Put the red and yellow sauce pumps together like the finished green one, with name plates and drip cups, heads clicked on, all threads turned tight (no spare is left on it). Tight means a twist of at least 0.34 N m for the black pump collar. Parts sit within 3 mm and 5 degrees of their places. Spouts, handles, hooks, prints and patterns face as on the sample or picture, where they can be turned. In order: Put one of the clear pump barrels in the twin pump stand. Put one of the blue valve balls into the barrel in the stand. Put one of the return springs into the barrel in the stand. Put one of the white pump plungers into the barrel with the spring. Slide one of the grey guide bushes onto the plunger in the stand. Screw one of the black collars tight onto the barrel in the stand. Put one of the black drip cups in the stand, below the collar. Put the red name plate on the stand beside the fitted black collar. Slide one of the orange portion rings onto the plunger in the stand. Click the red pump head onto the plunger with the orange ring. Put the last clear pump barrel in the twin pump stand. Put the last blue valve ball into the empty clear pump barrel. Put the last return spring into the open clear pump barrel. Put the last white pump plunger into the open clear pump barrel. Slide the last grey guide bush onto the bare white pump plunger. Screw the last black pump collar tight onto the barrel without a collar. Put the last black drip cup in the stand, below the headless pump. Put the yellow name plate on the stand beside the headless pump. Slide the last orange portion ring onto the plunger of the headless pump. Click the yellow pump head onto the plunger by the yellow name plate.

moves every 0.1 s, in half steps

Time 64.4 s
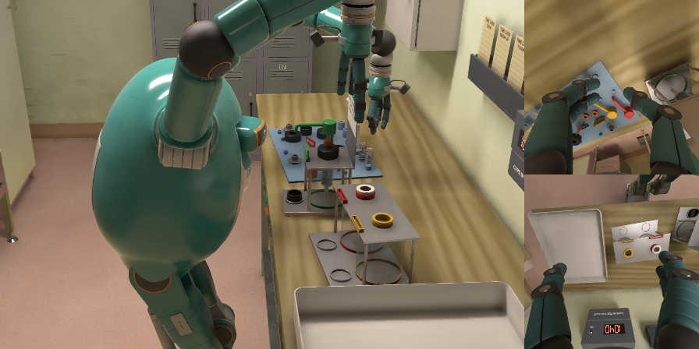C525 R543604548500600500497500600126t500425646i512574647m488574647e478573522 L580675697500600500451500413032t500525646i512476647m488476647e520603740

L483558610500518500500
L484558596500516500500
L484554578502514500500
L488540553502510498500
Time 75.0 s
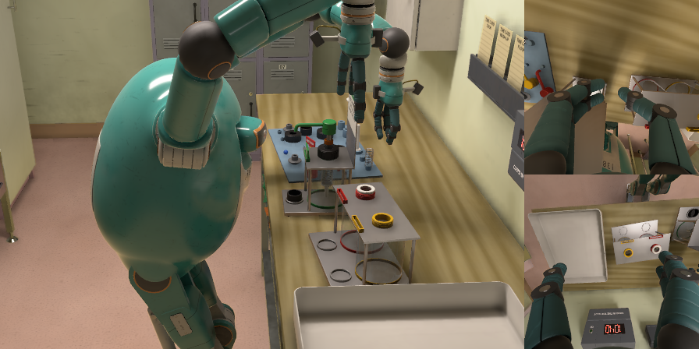C525 R543604548500600500497500600126t500425646i512574647m488574647e478573522 L579660645501600501522501402018t500518644i512483646m488482646e531589701

L515508627500472502500
L508512626502474500500e473496583
L504512626502474500500e467496581
L500510624500474500500e464500579
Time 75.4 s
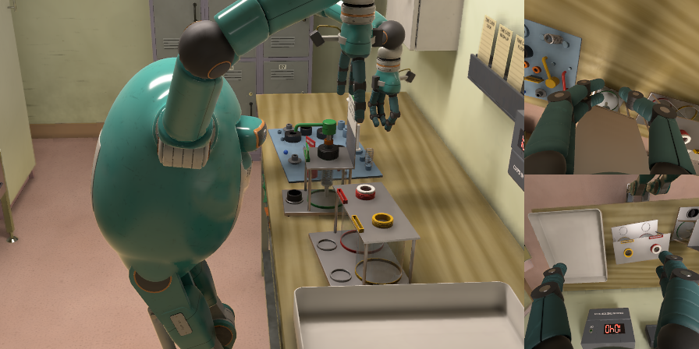C525 R543604548500600500497500600126t500425646i512574647m488574647e478573522 L580662669500600501539501408020t500519645i512482647m488482646e525589720

L498514627500472500500
L496512627500472500500
L492514627500472500500
L488518627500472500500e455510562
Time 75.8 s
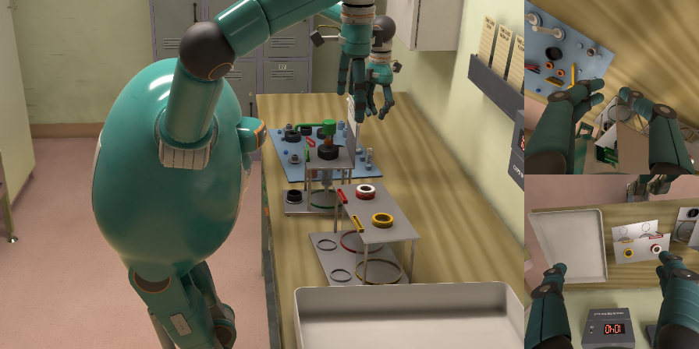C525 R543604548500600500497500600126t500425646i512574647m488574647e478573522 L579665700500600500559500420020t500519645i512482647m488482647e516592737

L486520626500474500500
L484524622500474500500
L482532622502472502500
L482534622502472500500
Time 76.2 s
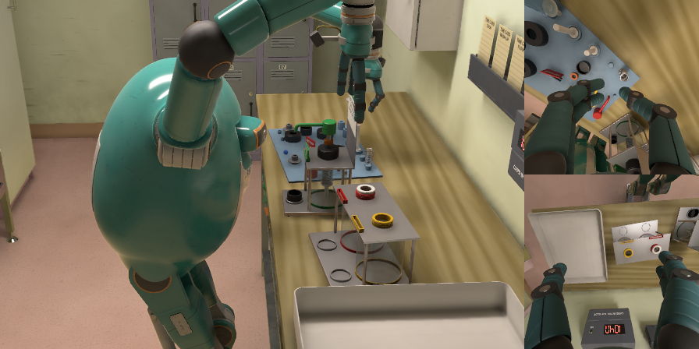C525 R543604548500600500497500600126t500425646i512574647m488574647e478573522 L575671727500600500575501433020t500519645i512482647m488482647e506595749

L482536616500474500500
L481538604500476500500e470522531
L483536586500480500500e480514520
L489530559500486500500
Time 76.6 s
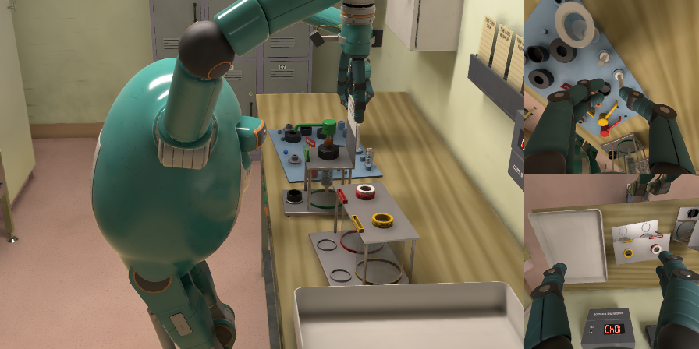C525 R543604548500600500497500600126t500425646i512574647m488574647e478573522 L571679750500600500585500448020t500519645i512482647m488482647e500600756

L495522535500492500500
L497512516502494500500
L499506506
L500502502
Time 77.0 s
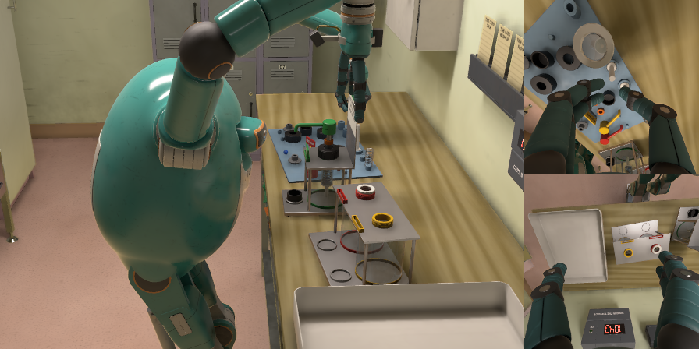C525 R543604548500600500497500600126t500425646i512574647m488574647e478573522 L570682755500600500588501452020t500519645i512482647m488482647e499602757

L500502500
hold
hold
hold
L500514502498500498500
